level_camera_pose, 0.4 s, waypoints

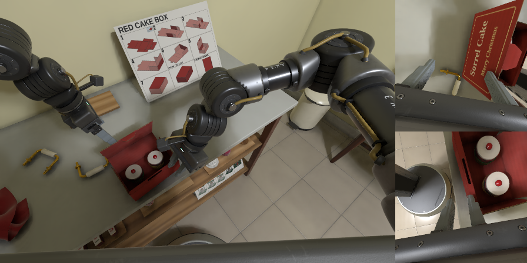R -68 518 238, -42 90 -16, -60 -14 79, 25. L -281 458 334, 22 97 6, 63 -10 -77, 95. Base. Camera 588, 0 81 59, 100 0 0
R483629309458590484440486579025 L430614333522597506563490423095 B500500500

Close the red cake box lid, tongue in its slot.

R483630309458590484441486579025 L437621325531595496559477423095
